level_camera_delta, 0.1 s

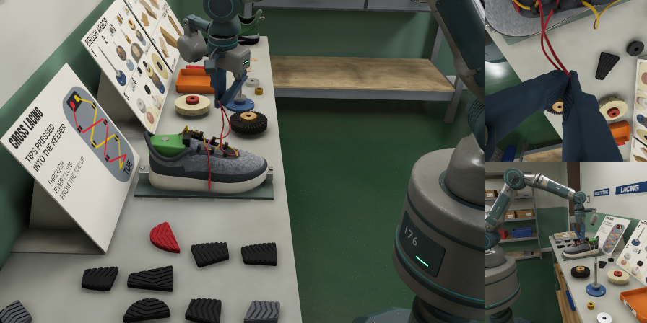R -35 494 1021, -1 99 14, -82 -9 57, 0. Base. Camera 1502, 1 54 84, 100 -2 0

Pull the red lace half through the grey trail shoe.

R499505503497501500501 B500500500
